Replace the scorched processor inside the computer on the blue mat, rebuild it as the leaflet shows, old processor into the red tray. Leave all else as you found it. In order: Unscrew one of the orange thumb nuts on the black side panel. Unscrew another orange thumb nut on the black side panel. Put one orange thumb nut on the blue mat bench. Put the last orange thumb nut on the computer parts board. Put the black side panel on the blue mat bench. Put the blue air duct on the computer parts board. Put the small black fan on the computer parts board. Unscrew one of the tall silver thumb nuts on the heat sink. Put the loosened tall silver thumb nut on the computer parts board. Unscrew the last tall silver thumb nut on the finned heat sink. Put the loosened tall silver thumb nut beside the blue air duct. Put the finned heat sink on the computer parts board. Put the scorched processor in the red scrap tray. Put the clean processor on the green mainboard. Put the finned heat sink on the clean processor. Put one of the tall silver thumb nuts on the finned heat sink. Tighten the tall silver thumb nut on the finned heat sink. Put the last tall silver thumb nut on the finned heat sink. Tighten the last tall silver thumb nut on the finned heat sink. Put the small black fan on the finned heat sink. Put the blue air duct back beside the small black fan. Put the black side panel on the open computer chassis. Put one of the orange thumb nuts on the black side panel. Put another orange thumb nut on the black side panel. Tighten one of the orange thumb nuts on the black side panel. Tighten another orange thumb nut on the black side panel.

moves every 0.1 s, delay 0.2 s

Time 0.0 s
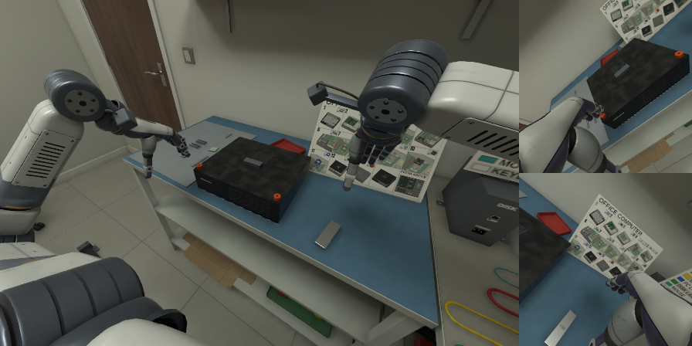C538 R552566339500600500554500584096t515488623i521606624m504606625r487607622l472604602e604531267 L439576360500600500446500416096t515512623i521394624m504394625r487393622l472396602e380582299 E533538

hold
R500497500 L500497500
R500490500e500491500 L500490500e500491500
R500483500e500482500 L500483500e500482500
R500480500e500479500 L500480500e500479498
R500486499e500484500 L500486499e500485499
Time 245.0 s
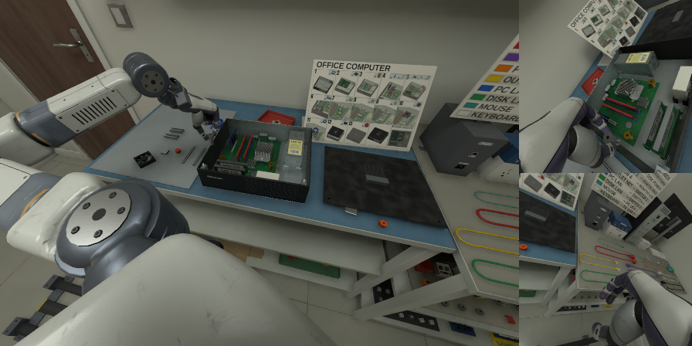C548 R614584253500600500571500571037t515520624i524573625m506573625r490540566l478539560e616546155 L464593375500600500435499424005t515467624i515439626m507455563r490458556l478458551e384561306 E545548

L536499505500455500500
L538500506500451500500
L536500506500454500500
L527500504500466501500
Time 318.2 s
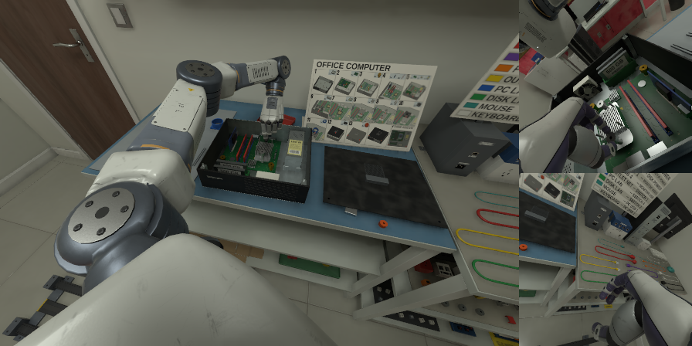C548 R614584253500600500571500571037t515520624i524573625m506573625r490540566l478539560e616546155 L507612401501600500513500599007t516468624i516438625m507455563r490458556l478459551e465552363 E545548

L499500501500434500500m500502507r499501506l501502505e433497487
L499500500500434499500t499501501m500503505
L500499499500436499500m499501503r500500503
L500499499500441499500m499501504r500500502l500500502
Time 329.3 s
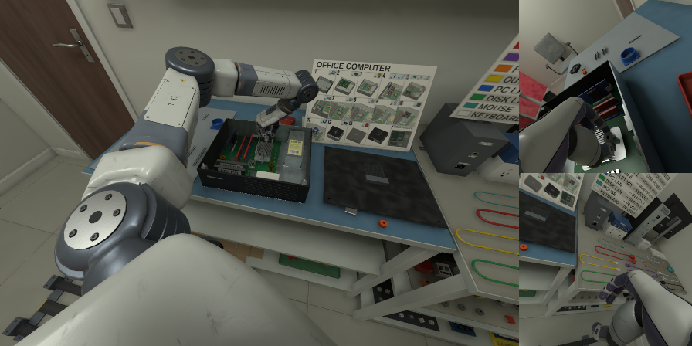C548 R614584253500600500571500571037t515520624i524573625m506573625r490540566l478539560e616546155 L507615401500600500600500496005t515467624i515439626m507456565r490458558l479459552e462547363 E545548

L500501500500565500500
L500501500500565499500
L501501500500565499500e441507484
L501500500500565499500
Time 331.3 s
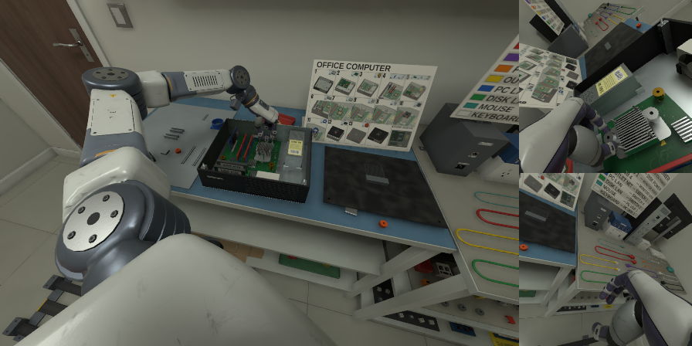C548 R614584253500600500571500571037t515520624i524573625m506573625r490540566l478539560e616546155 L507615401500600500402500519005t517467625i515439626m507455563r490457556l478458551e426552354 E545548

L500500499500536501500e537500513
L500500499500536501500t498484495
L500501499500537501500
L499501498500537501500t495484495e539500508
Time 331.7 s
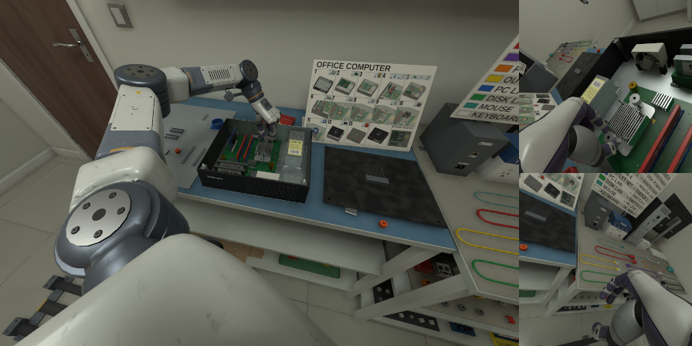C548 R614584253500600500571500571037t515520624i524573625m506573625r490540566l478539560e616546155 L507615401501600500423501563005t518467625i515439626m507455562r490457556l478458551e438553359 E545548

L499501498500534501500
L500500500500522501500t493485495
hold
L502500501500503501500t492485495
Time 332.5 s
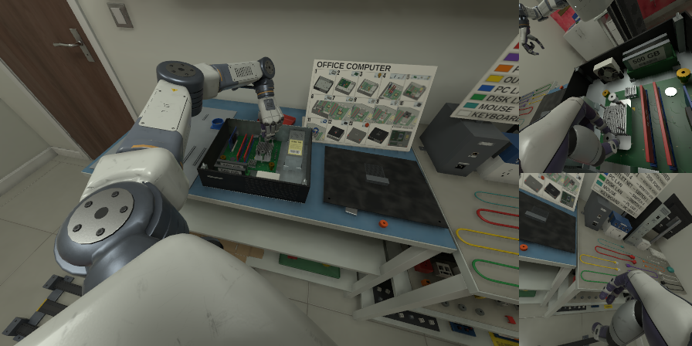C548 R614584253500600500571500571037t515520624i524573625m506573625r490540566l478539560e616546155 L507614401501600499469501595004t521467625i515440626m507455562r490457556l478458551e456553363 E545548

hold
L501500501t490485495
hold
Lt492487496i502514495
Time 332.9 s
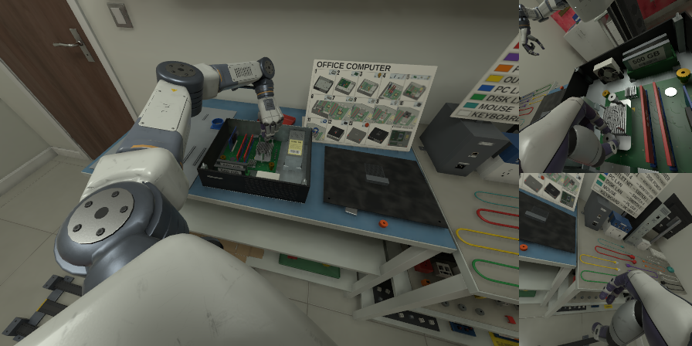C548 R614584253500600500571500571037t515520624i524573625m506573625r490540566l478539560e616546155 L507614401501600499469502595004t520467624i516440626m507455562r490457556l478458551e456553363 E545548

Lt496494498i501507498
Lt501500500i500499500
Lt501502500i500498500
Lt500504500i500496500
Lt496507500i499493500m500500502r500502502l500501501
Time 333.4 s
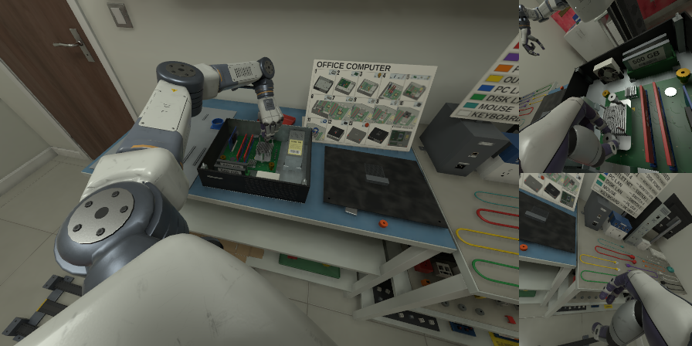C548 R614584253500600500571500571037t515520624i524573625m506573625r490540566l478539560e616546155 L507614401502600499469502595006t520468625i515439626m507455562r490457556l478458551e456553363 E545548

Lt494506499m500501507r500501504l501502505
Lt495503500i500497500m500501505r501503505l500502504
Lt497500500m500501508r500501506l501502504
Ll501501504
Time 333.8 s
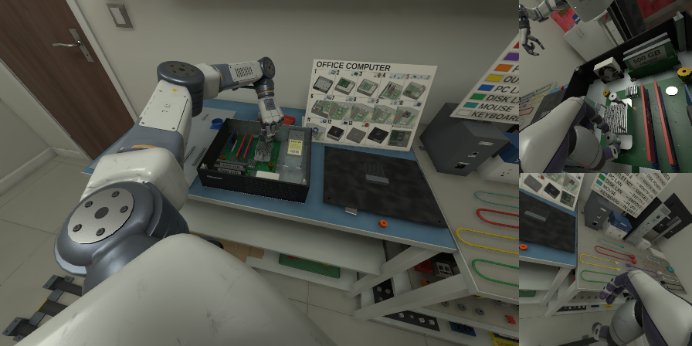C548 R614584253500600500571500571037t515520624i524573625m506573625r490540566l478539560e616546155 L507614401501600499469501595015t518474625i515433626m507455565r490459558l478459552e456553363 E545548

Lm499500505r500499503l501501504
Lr500500502l500500503
Lr500500502
L500498500m500500501
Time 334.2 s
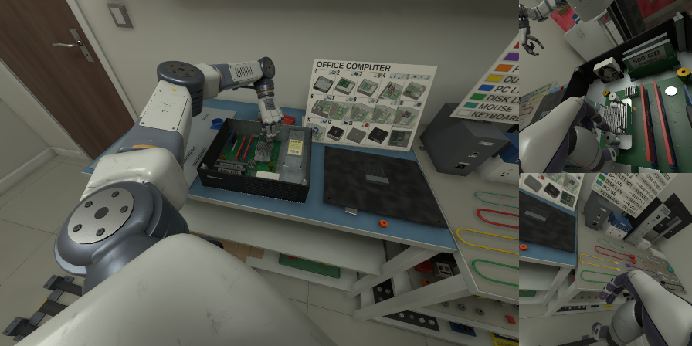C548 R614584253500600500571500571037t515520624i524573625m506573625r490540566l478539560e616546155 L507614401501600499469501595015t515474625i515432626m507457573r490460564l479461558e456553363 E545548

L500494500501500501500
L501483500
L501472499
R500500500 L501465499
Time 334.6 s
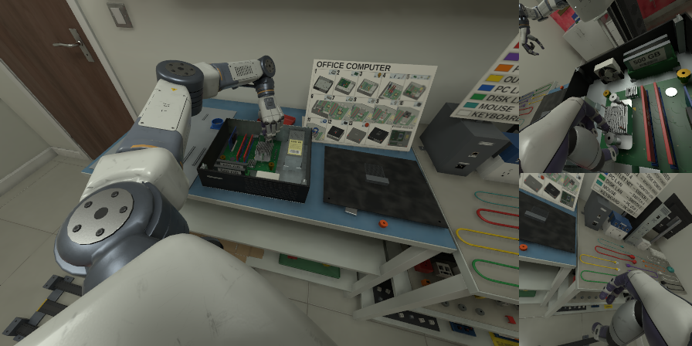C548 R614584253500600500571500571037t515520624i524573625m506573625r490540566l478539560e616546155 L507613401500600500469500595015t515474625i515432626m506457574r490460566l478461559e456553363 E545548

L500463499
L500473500
hold
L500498500
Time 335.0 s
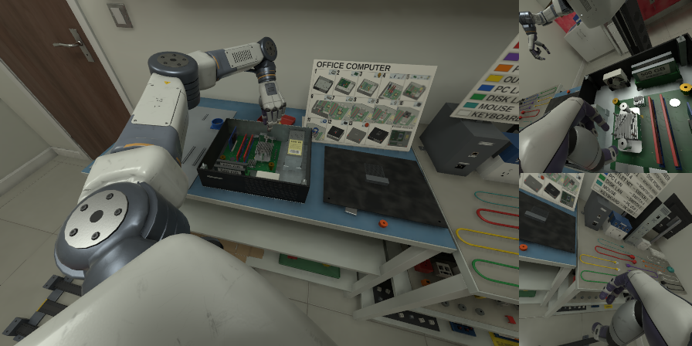C548 R614584254500600500571500571037t515520624i524573625m506573625r490540566l478539560e616545155 L507600401500600500469500595015t515474625i515432626m506457574r490460566l478461559e454548363 E545548

hold
L500500500
hold
Lt500505501i500493501m500500507
Lt499518502i500479502m499495525
Lt500530500i503470500m498470545
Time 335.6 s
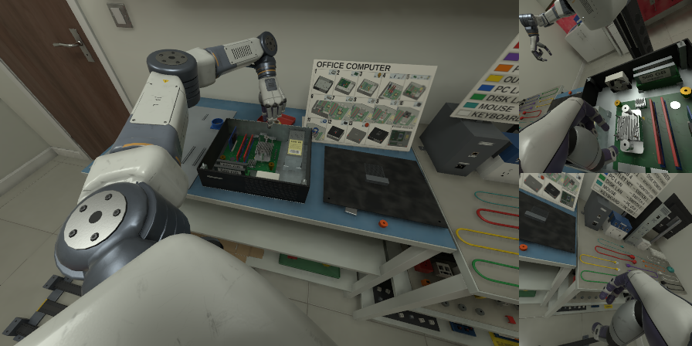C548 R614584254500600500571500571037t515520624i524573625m506573625r490540566l478539560e616545155 L507598401500600500469500595015t515474625i516432626m506457574r490460566l478461559e454547362 E545548

Lt500532497i506471497m499448543
Lt501522496i507481496m500449525
Li506491498m502466506
Li503497499m502482500
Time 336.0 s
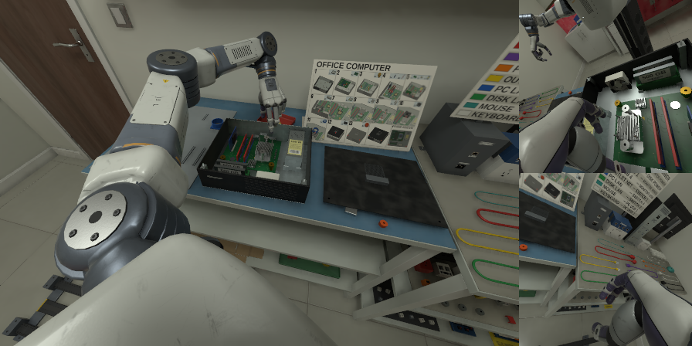C548 R614584253500600500571500571037t515520624i524573625m506573625r490540566l478539560e616545155 L507598401500600500469500595080t515505625i519400626m504421623r490460566l478461559e455547362 E545548

Lt500502500
hold
hold
L474500496500486500500t500483502i500510500m500512500e463496494
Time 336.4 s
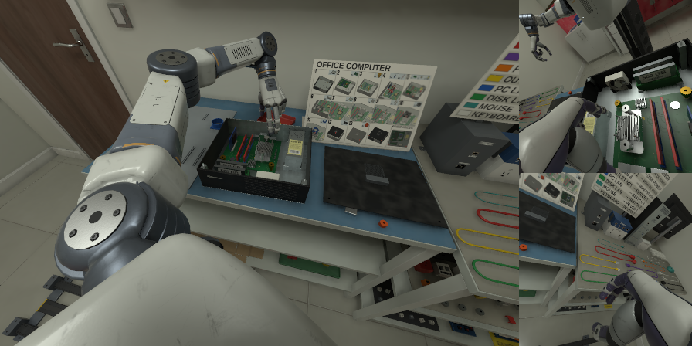C548 R614584253500600500571500571037t515520624i524573625m506573625r490540566l478539560e616545155 L507598401500600500469500595096t515512623i523397625m506395625r490460566l478461559e455547362 E545548

L448499492500473500500t500488502
L429499489499464500500t500486501i500510500m500512500
L428498489500464499500t499500500i500497500m500501500
L430499489500463500500t500494500i500501500m500503500r500500499l501500499
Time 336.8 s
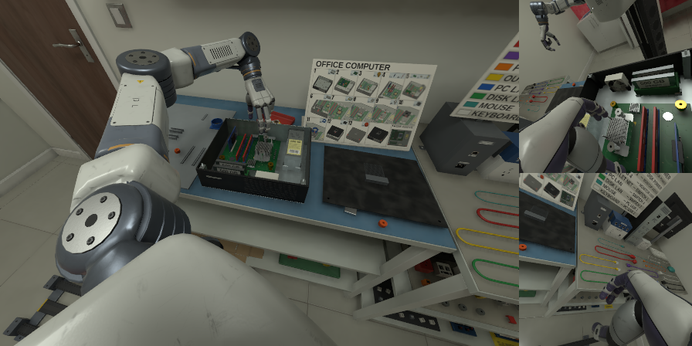C548 R614584253500600500571500571037t515520624i524573625m506573625r490540566l478539560e616545155 L494598399500600500449500586079t515500625i523407626m506405625r490460566l478461559e441546360 E545548

L434499489500464500500t500501500i501500500m500501500r500500501l501500500
L433499489499464500500t500494500i500505500m500504500r500500499
L432499489499465500500t500490500i500505500m500506500r500500497l500500498
L432499489499465500500t500499500i500503500m500503500r500500501l500500501e459530448
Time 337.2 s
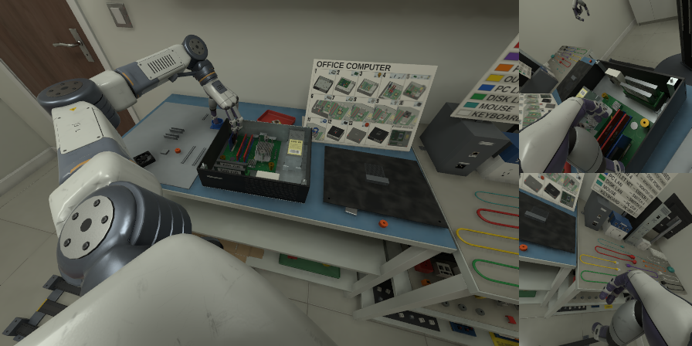C548 R614584253500600500571500571037t515520624i524573625m506573625r490540566l478539560e616545155 L467597394500600500414500550074t515497625i524407626m506408625r490460566l479461559e410555344 E545548

L432499489500464500500t500500499i500500499m500502500r500500501l500500501e466532447
L432499489500464500500t500505499i500500499m500499500r500500502
L432499489500464500500
L432499489500465501500
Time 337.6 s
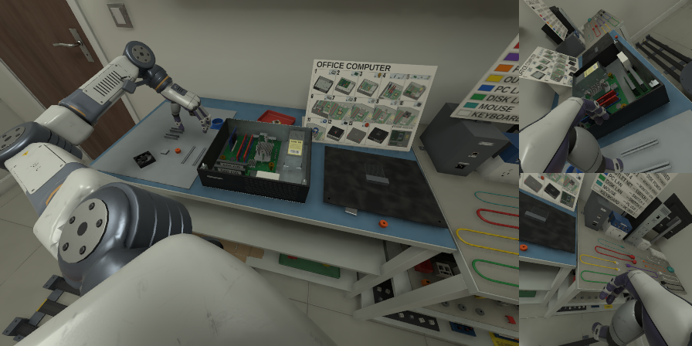C548 R614584253500600500571500571037t515520624i524573625m506573625r490540566l478539560e616546155 L441597390500600500400500504067t515493625i524411625m506412625r490460566l479461559e393567323 E545548

L432499489500464501500
L433499489499465501500e489509460
L435502490500466500500e492508464
L445512492500471501500e495509469
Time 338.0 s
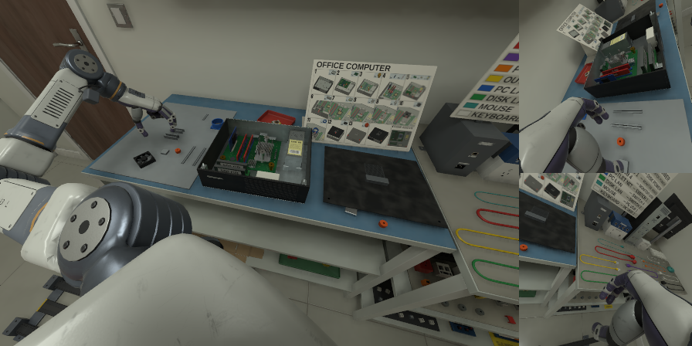C548 R614584253500600500571500571037t515520624i524573625m506573625r490540566l478539560e616546155 L414597386500600500410500456069t515495624i524411625m506411625r490460566l479461560e385573304 E545548

L459523494500479501500
L477532496500488501500
L491536498
L499538500
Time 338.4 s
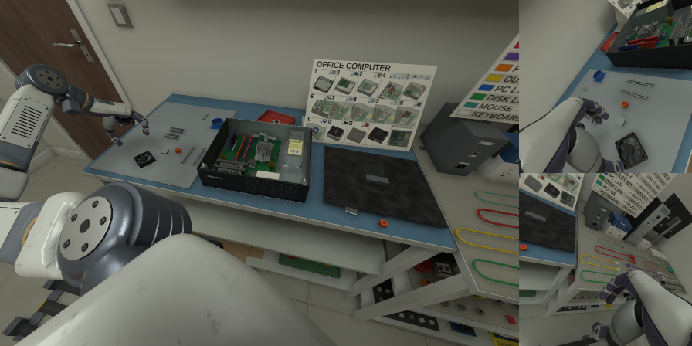C548 R614583254500600500571500571037t515520624i524573625m506573625r490540566l478539560e616545155 L394602382500600499432500427069t515495624i524411625m506411625r490460566l479461560e383577291 E545548

L501536500
L500523500500500500500
L500509500
hold
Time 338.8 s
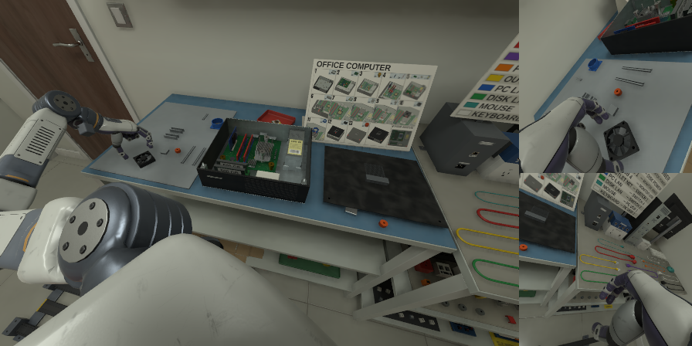C548 R614583253500600500571500571037t515520624i524573625m506573625r490540566l478539560e616545155 L393616382500600499433500426069t515495624i524411625m506411625r490460566l479461560e384581287 E545548

hold
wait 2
L502508501500504500500
L503516502500507500500
L502519502500506500500
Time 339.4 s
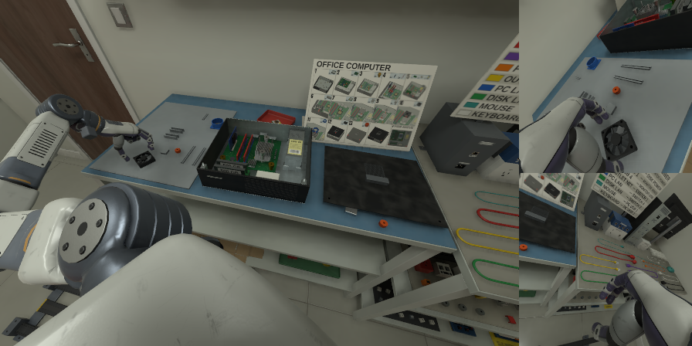C548 R614583253500600500571500571037t515520624i524573625m506573625r490540566l478539560e616545155 L393617382500600500433500426069t515495624i524411625m506411625r490460566l479461560e384582287 E545548

L501516501
L500511500
L500507500t500493500i500508500m500506500
Lt500487500i500514500m500512500
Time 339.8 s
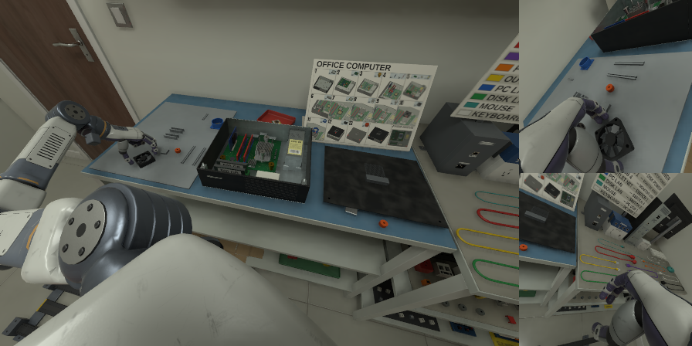C548 R614583253500600500571500571037t515520624i524573625m506573625r490540566l478539560e616545155 L393623383500600499428500430069t515495624i524411625m506411625r490460566l479461560e384584289 E545548

Lt500487500m500512500
Lt500489500i500508501m500512500
L499501499t500498500i500501500m500500499
L499501499500500500500t501493500i500502500m500501499r500500499l500500499
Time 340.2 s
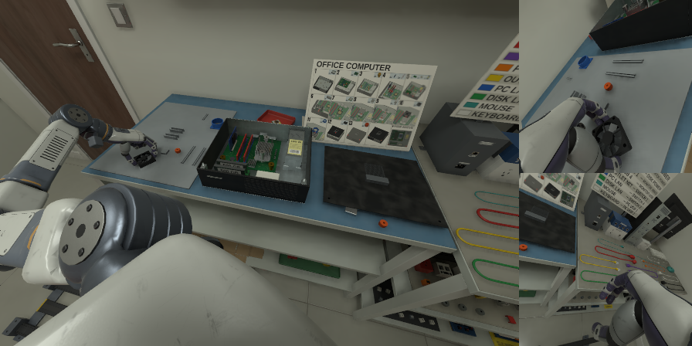C548 R614583254500600500571500571037t515520624i524573625m506573625r490540566l478539560e616545155 L393625383500600500428500430055t515489624i524420625m506419625r490460566l479461560e385584289 E545548

Lt501488499i499504499m500503499r500500497l500500497
Lt501487499i499506499m500505499l501500497
Li499507499m500506499r500500497
Lr500500497l501499497
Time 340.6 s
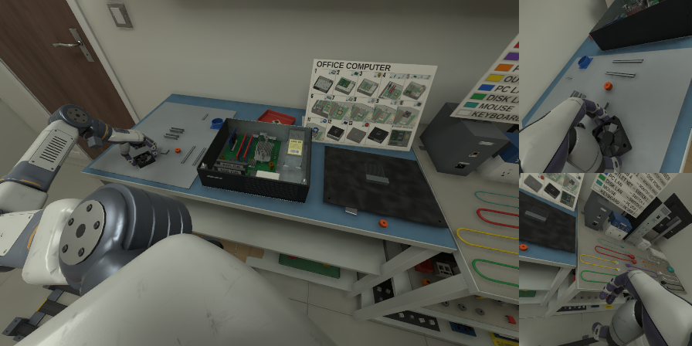C548 R614583254500600500571500571037t515520624i524573625m506573625r490540566l478539560e616545155 L393625383500600500428500430055t515489625i524420625m506419625r490460565l479461558e385584288 E545548

hold
Lr500500497
Lr500499497l500500498
hold
Lr500499497l500500498
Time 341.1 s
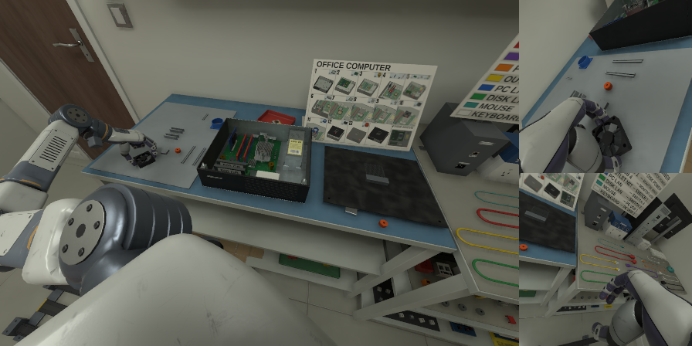C548 R614583254500600500571500571037t515520624i524573625m506573625r490540566l478539560e616545155 L393625383500600500428500430054t515488624i524420625m507419625r490460560l479460554e385584288 E545548

hold
hold
L500492500r500499499l500499499e501501502
L500482500
L500469500
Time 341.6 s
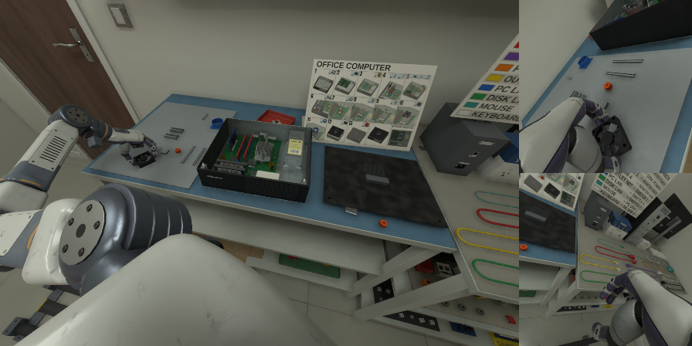C548 R614583254500600500571500571037t515520624i524573625m506573625r490540566l478539560e616545155 L393625383500600500428500430054t515488624i524420625m507419625r490459557l479460552e385584288 E545548

L500461500r499499499l500499499
L501456500
L504458501500501500500
L516462502500504500500
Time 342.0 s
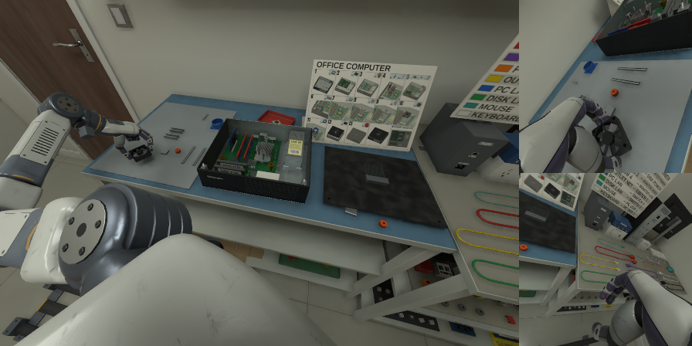C548 R614584254500600500571500571037t515520624i524573625m506573625r490540566l478539560e616546155 L393615383500600500428500430054t515488624i524420625m507419625r490458556l478459551e384582289 E545548

L531468503500508500500
L548481503499512500500e502496517
L560492504499515500500
L566499505500516499500
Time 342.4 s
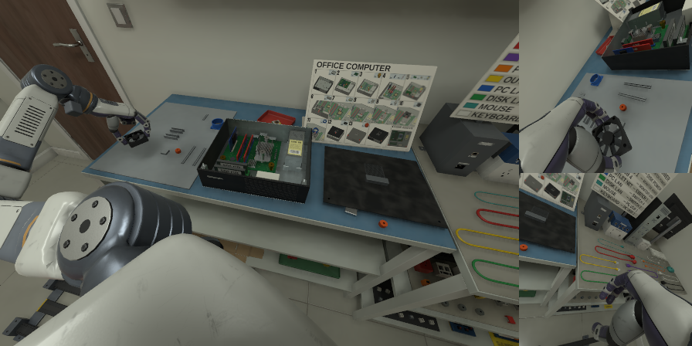C548 R614584253500600500571500571037t515520624i524573625m506573625r490540566l478539560e616546155 L399600383500600500425500434054t515488624i524420625m507419625r490457556l478458550e383576293 E545548

L566500505500517499500
L567500504500517499500
L567499505500517500500e509493531
L566499504500516500500e512492535
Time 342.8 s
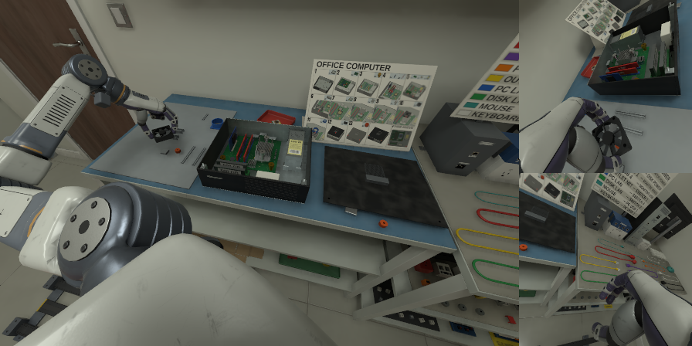C548 R614584253500600500571500571037t515520624i524573625m506573625r490540566l478539560e616545155 L423598385500600500413500451054t515488624i524420625m507419625r490457556l478458550e384575301 E545548

L567499505500516499500
L566500504500516499500
L566500505500517499500
L566500504500517499500
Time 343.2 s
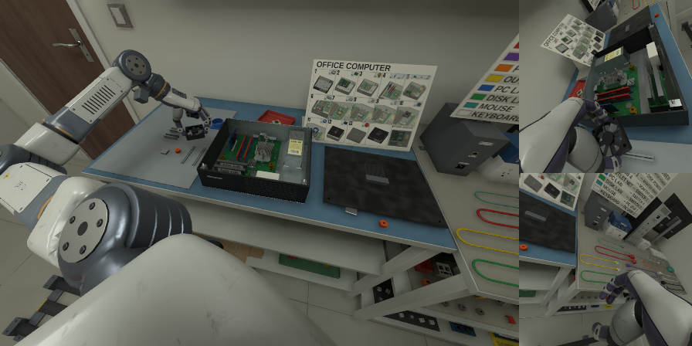C548 R614584253500600500571500571037t515520624i524573625m506573625r490540566l478539560e616545155 L450597387500600500404500472054t515488624i524420625m507419625r490457556l478458550e389571315 E545548

L567500505501516499500
L565499505501516500500
L564500504500516500500
L562506504500515500500
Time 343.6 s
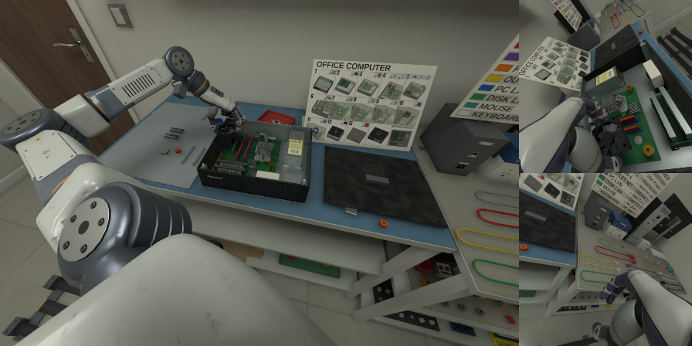C548 R614584253500600500571500571037t515520624i524573625m506573625r490540566l478539560e616545155 L476597389500600499400500495054t515488624i524420625m507419625r490457556l478458550e398562331 E545548

L554514504500513499500
L536523502501509499500
L517528501
L504521500
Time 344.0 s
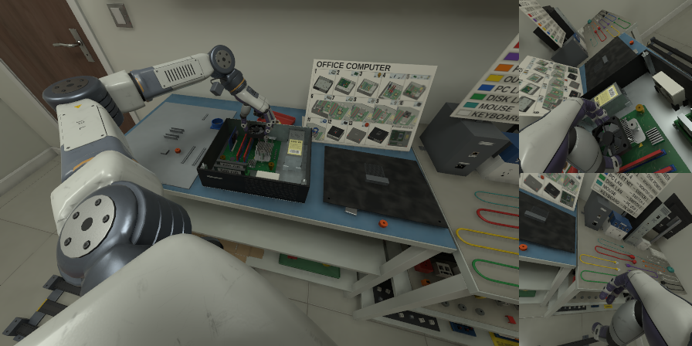C548 R614584253500600500571500571037t515520624i524573625m506573625r490540566l478539560e616545155 L500599390500600499401500515054t515488624i524420625m507419625r490457556l478458550e414553347 E545548

L500509500500500499500
hold
hold
hold
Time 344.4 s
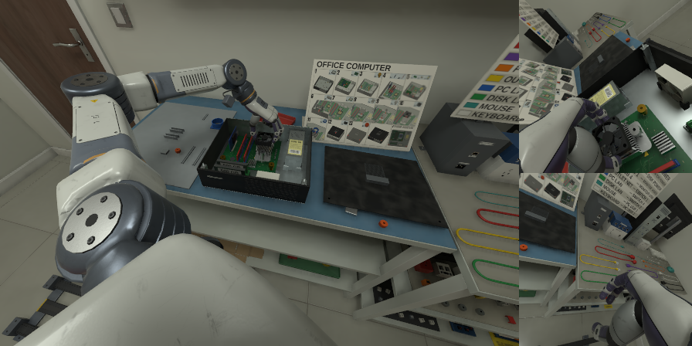C548 R614584253500600500571500571037t515520624i524573625m506573625r490540566l478539560e616545155 L505607391500600500402500519054t515488624i524420625m507419625r490457556l478458550e418553349 E545548

L499501501
L500503501
L500505501500501501500e503497501
L501506500e502497501
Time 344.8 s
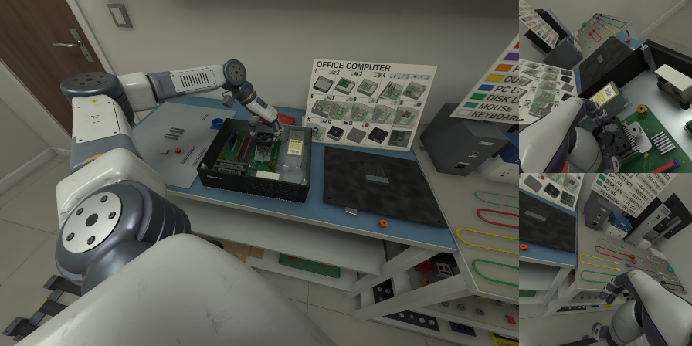C548 R614584253500600500571500571037t515520624i524573625m506573625r490540566l478539560e616545155 L505608391501600500402501519054t515488624i524420625m507419625r490457556l478458550e417553349 E545548

L501506500e501497500
L500506500
L500506500
L500507500
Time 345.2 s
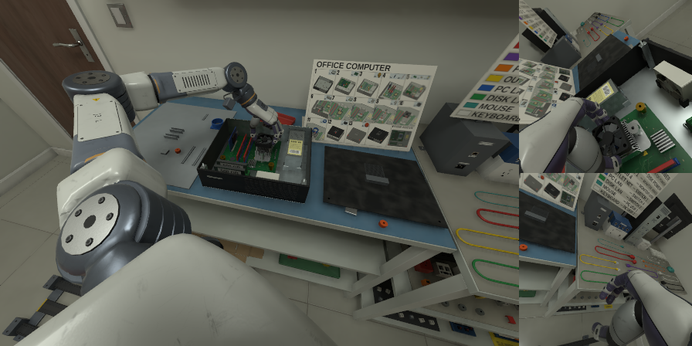C548 R614584253500600500571500571037t515520624i524573625m506573625r490540566l478539560e616545155 L505610391500600500402500520054t515488624i524420625m507419625r490457556l478458550e418553350 E545548

L500507500
L500506500
L499505500
L500505500
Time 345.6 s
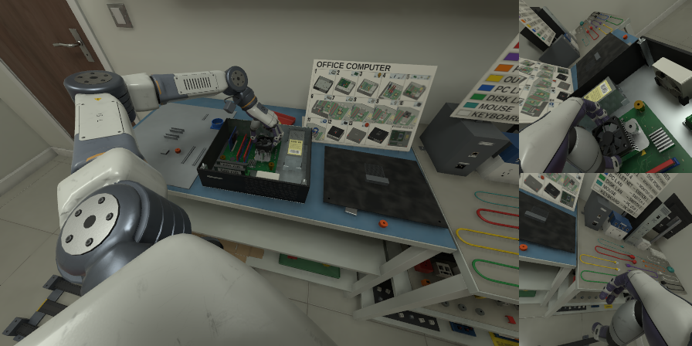C548 R614584253500600500571500571037t515520624i524573625m506573625r490540566l478539560e616545155 L505612391500600500402500520054t515488624i524420625m507419625r490457556l478458550e418553350 E545548

L500504500
L500503500
hold
hold
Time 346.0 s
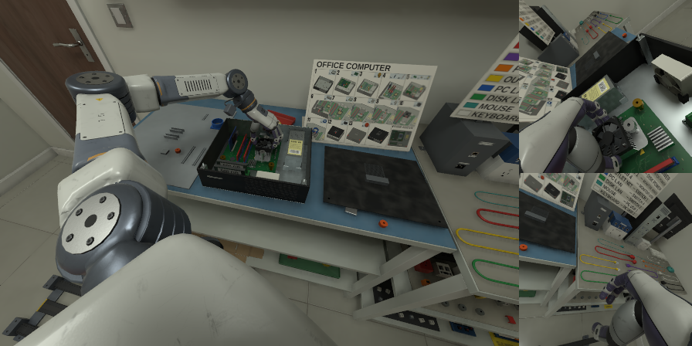C548 R614584253500600500571500571037t515520624i524573625m506573625r490540566l478539560e616545155 L505614391500600500402500520054t515488624i524420625m507419625r490457556l478458550e419553350 E545548

L500500500t501489499i500506500m499505500
Lt500495500i500503500m500502500
Lt500501500i500499500m500499500
Lt500503500i500497500m500497500
